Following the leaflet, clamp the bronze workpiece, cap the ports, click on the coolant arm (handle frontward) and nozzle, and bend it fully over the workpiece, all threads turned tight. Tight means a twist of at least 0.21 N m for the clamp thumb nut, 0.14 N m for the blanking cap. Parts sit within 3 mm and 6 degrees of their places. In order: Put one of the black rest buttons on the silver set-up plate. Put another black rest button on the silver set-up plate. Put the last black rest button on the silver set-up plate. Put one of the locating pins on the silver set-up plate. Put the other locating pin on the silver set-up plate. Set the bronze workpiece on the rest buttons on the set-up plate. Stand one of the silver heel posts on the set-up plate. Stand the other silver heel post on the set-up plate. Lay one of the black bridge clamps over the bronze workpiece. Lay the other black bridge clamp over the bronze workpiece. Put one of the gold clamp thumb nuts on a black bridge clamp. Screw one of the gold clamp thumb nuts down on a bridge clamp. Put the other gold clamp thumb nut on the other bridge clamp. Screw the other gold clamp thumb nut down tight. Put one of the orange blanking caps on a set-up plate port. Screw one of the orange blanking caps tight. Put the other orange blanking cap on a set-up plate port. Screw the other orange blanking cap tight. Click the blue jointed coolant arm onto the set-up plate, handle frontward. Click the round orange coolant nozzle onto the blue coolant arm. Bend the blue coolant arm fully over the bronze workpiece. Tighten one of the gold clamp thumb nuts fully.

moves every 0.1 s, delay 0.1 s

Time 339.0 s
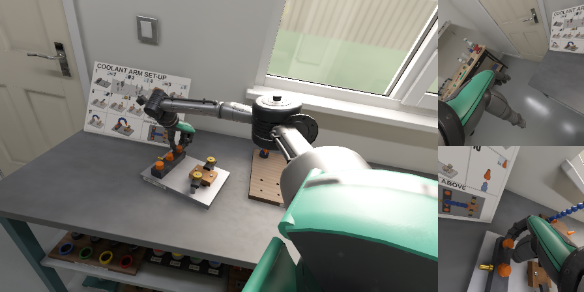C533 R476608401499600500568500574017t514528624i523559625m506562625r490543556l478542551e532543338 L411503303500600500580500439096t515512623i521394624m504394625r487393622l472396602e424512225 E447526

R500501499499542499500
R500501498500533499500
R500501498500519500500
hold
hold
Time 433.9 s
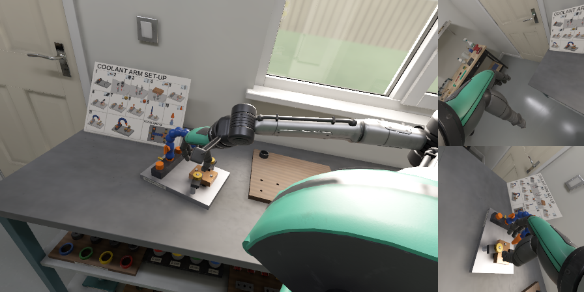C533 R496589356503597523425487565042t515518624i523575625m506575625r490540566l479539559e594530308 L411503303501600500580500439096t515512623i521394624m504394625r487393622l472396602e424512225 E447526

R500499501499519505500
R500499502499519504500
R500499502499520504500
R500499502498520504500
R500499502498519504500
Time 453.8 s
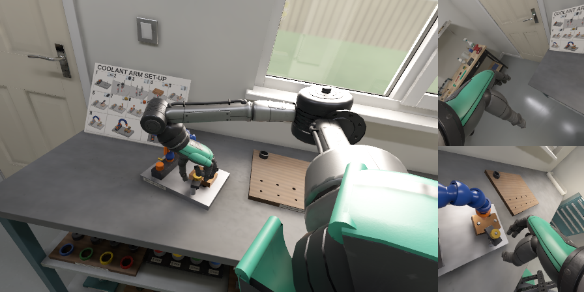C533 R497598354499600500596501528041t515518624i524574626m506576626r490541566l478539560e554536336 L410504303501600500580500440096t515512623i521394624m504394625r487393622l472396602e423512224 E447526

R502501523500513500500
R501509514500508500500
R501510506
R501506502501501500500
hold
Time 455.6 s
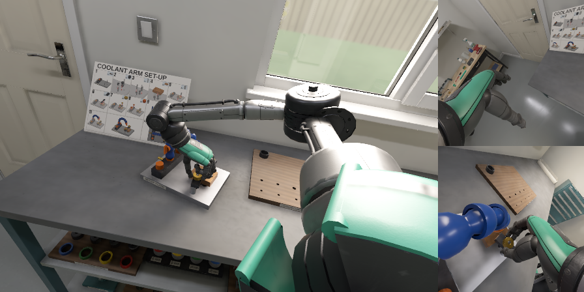C533 R498606362500600500599500512023t515527625i524564626m506565626r490541566l478539560e549536337 L411503303501600500580500439096t515512623i521394624m504394625r487393622l472396602e424511224 E447526

Rt500508498i499496499m500497499
Rt502522493i498491496m500493496r500500498l501501498
Rt503533488i497485495m499487494r500500497
R500500500500499500500t504535485i497482493m499485492l501501497
R501500500500492500500t504534486r500500497
R501500499500484500500m500485493r500500497l501500498
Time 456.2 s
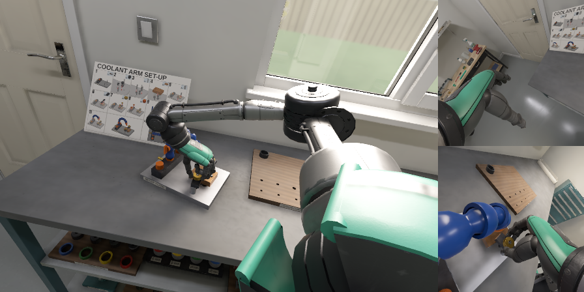C533 R498606362501600500599500512019t515529624i523562625m505563625r490541563l479540557e549536337 L411503303501600500580500440096t515512623i521394624m504394625r487393622l472396602e424511224 E447526

R501499499500475500500l500500498
R500499500500469500500t503530488i498483494m500488495r500500497l500500498
R500499501500466500500t500526491i498485495m500491496l500500498
R499499501500467500500t498529489i498483494m500491496r500501497l500501498
R499499501500471500500t498532487i497481493m500490495r500501497l500501498
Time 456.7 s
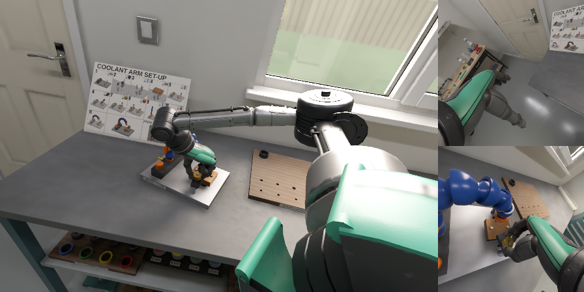C533 R498606362501600499585500552018t519529624i524563626m506560624r490540560l479540554e556537336 L411503303501600500580500440096t515512623i521394624m504394625r487393622l472396602e424511224 E447526

R499500501501477500500t498534486i497480493m500489495l500501498
R499500501501486501500t498533486r500501498l500501498
hold
Rr500501499
hold
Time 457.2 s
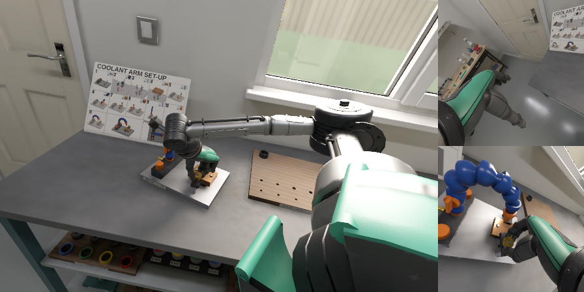C533 R498606362500600500563500578018t516529624i524563626m506561625r490542556l478542551e564540333 L411503303501600500580500440096t515512623i521394624m504394625r487393622l472396602e423511224 E447526

hold
R500499500500503500500t501517495i498490497m500493497
R500500500500506500500t501500500i500501500m500499500
R499500500499507500500t501499500m500501500e493495503
R499500500499507500500t501499500i500502500m500501500
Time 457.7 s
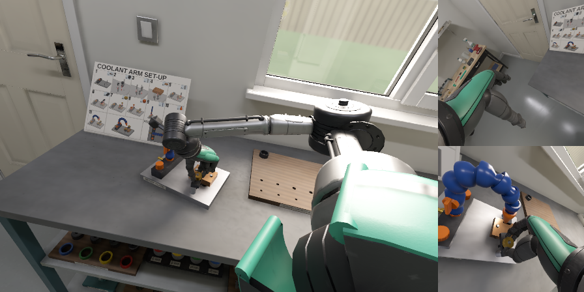C533 R498606362500600500566500575019t514528624i524563626m506562625r490542556l478542551e563539333 L411503303501600500580500440096t515512623i521394624m504394625r487393622l472396602e424511224 E447526

R500500500500507500500t501499500i500502500m500502500
R500500500500509500500t501498500i500503500m500502500
R500500500500514500500t501493500i500508500m500508500r500499504l500499503
R500500500500521500500t501494500i500506500
R500500500500529500500t500497500m500505500r500497505l501498506
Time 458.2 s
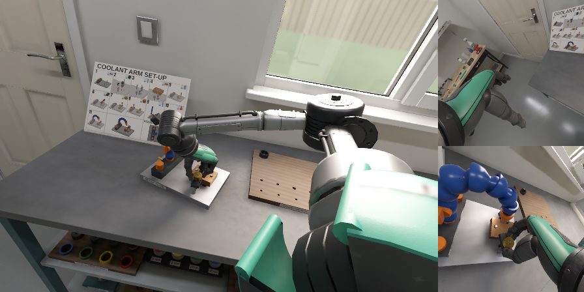C533 R498606362500600500577500564028t515524625i524568626m506566626r490542557l478542551e559538335 L411503303500600500580500440096t515512623i521394624m504394625r487393622l472396602e424511224 E447526

R500499500500535500500t500501500r500499505l500499503e476494506
R500499500500533500500l500500503
R500499500500525500500r500501503l500500502
R500499499500514500500r500500502
R501500499500506500500r500500502
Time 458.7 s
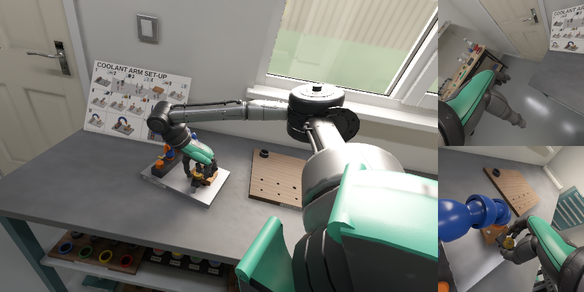C533 R498605362500600500599500517034t515522625i524572626m506571626r490540564l478540557e550535337 L411503303501600500580500439096t515512623i521394624m504394625r487393622l472396602e424511224 E447526

Rl501500501
hold
hold
Rl500499501
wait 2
R500499500t500506500i500492500m500495500
hold
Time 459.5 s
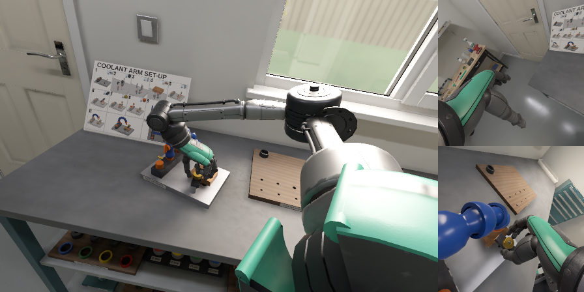C533 R498605362500600500599500512034t515522625i524572626m506571626r490540566l479539560e550535337 L411503303501600500580500439096t515512623i521394624m504394625r487393622l472396602e424511224 E447526

R500499501i500492499m500494500
Rt500501500i499492499m500494500
R500499500i499497500m500494500
R500499500499499500500m500494500
Rt501508498i499496498m500498498
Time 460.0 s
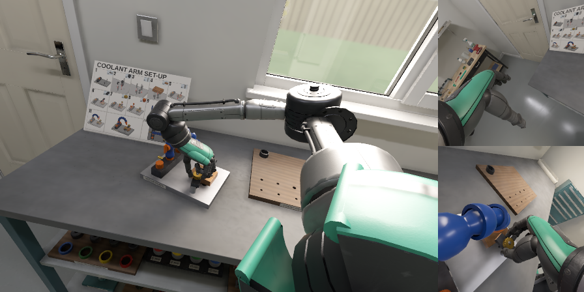C533 R498605362500600500599500512022t515526625i524563626m506563626r490540566l478539560e549535337 L411503303501600500580500439096t515512623i521394624m504394625r487393622l472396602e424511224 E447526

R499499500500498500500t502518495i499491497m500494497r500500498l501501498
R499499500501492500500t502523493i499488496m500492495r500500497
R500499500500484500500m500491496l501500497
R500499500500475500500t502520494m500490496r500500497l501500497
R500499500500469500500t501520494i497488496r500500497e517500496
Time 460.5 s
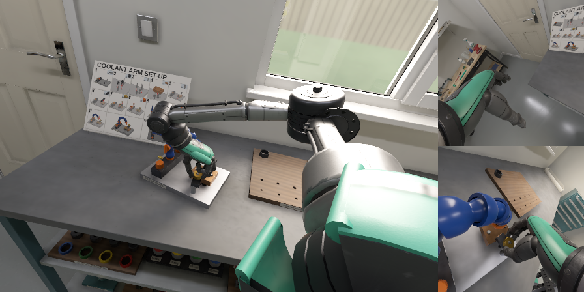C533 R498605362500600499596500527019t516529624i525562626m506563625r490540563l479539557e551536337 L411503303501600500580500439096t515512623i521394624m504394625r487393622l472396602e424511224 E447526

R500499500500466500500l500500498
R500499500500467500500r500500497l500500498
R500499500500471500500
R500499500500477500500t501522493i498488496r500501497l500501498
R500499499500487500500l500501498
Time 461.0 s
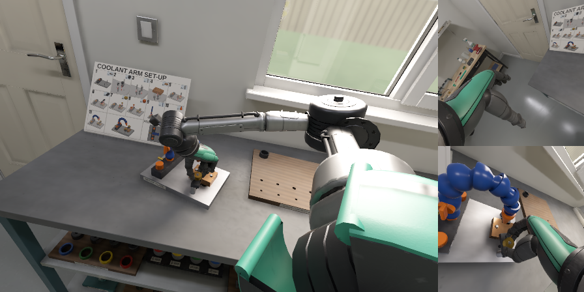C533 R497606362501600499568500573019t516528624i524562626m506562625r491540559l479540554e561538334 L411503303501600500580500440096t515512623i521394624m504394625r487393622l472396602e424511224 E447526

hold
R500499500t500523492i497487495m499490495r499501499
Rm499489495r499501499l500501499
Rt501524491
Rt501512497i499494498m500495498
R500499499500502500500t501500500i501500500m501500500r501499501l500499501
R500499499500504500500t500499500i500501500m501501500
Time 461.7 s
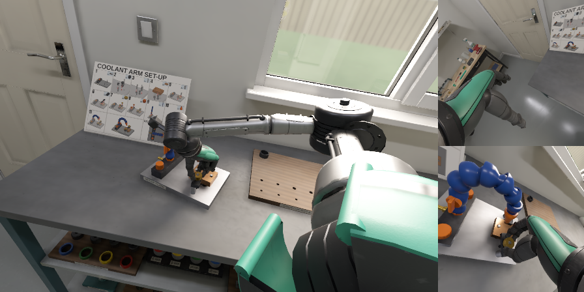C533 R497606362501600499562500578018t515529624i525562625m505562625r490542557l478541551e564539333 L411503303501600500580500440096t515512623i521394624m504394625r487393622l472396602e424511224 E447526

R500499499500505500500t500498500i500502500m501502500
R500499500500504500500t500498500i499502500m500502500
R500499500500504500500t500498500i500502500m500503500
R500495499500503500500t500493500i499510500m500509500r500499502l500500502
R500488499t500492500i499511500m500510500
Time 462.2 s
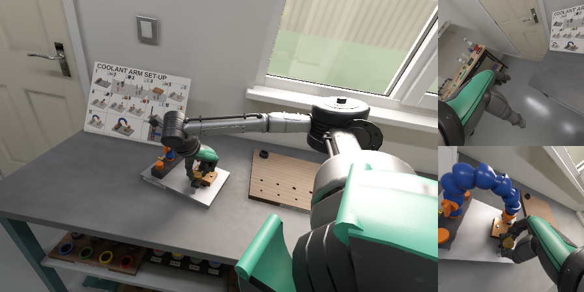C533 R497606362500600499568500574025t516525625i525565626m506566626r491541558l478540552e562539334 L411503303501600500580500440096t515512623i521394624m504394625r487393622l472396602e424511224 E447526

R500481498500502500500t500494500r499501505l501499505
R500478495500505500500i499503500r499500505
R500483490500509500500l501499504
R500494485501514500500r500500502l500500502e491492504
R500504481501517500500t499500500r500500502l500500502
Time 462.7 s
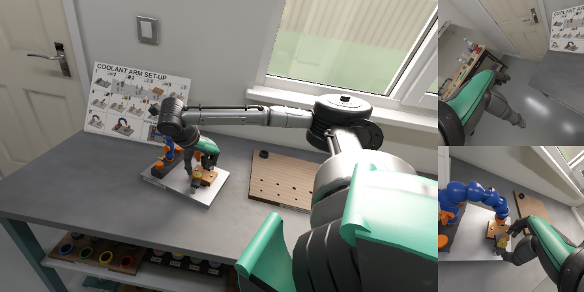C533 R497598360500600500573500568042t516518624i524575626m506576626r490540564l479539558e562537334 L411503303501600500580500440096t515512623i521394624m504394625r487393622l472396602e424511224 E447526

R499508480500519500500
R500512480499518500500
R500516482500517500500r500500501
R500520486500513500500
R500521492500507500500
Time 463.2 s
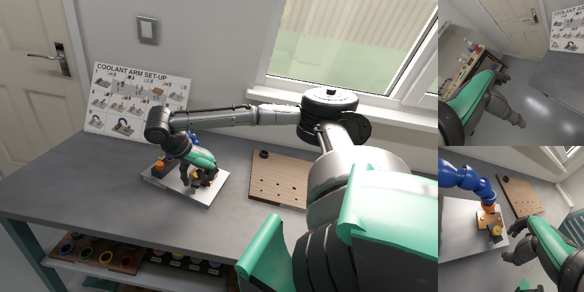C533 R497602351500600501590500543042t515518624i523575626m506576626r490540566l479539560e555536336 L411503303501600500580500440096t515512623i521394624m504394625r487393622l472396602e424511224 E447526

R500517497
R500509500
R500503500
hold
hold
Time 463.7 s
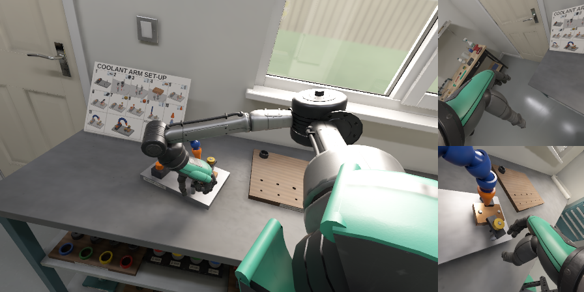C533 R497609349500600501593499537042t515518624i523575626m506576626r490540566l479539560e553537336 L411503303501600500580500440096t515512623i521394624m504394625r487393622l472396602e424511224 E447526

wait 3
R498499501
R496500502499501501500
R495500503
R496500502
R496499501
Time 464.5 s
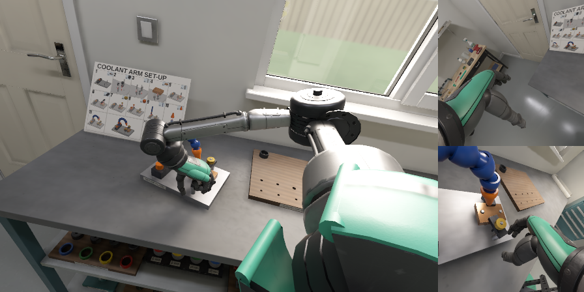C533 R496609350500600500593501536042t515518624i523575626m506576626r490540566l479539560e552537337 L411503303501600500580500440096t515512623i521394624m504394625r487393622l472396602e424511224 E447526

R497499501
R497499501
R498500501i501499499
R498500501
Ri501498499
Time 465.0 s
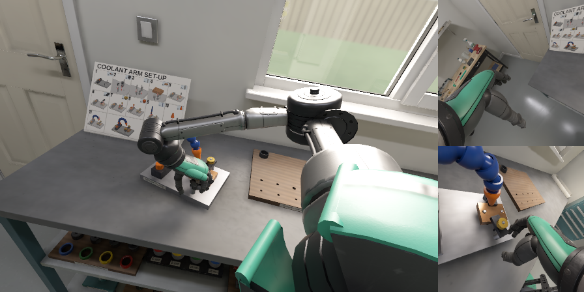C533 R495609350500600500593501536043t515518624i524577626m506576626r490540566l479539560e550537337 L411503303501600500580500440096t515512623i521394624m504394625r487393622l472396602e424511224 E447526

hold
hold
R499499500i500497500
R498499501
R497499501
